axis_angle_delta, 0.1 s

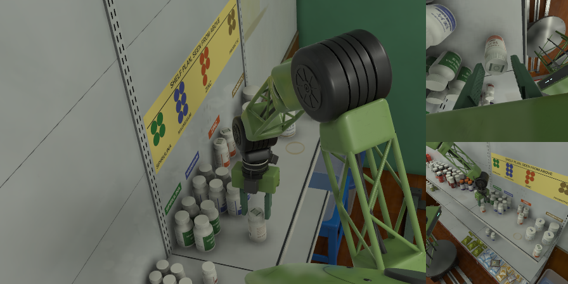R 665 55 86, -13 12 -98, -69 -73 0, 50. Base. Camera -299 449 1145, 75 -24 -61, -38 -92 -11

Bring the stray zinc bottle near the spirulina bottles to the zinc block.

position: 0.0 0.0 -0.5
base: 0.0 0.0 0.0
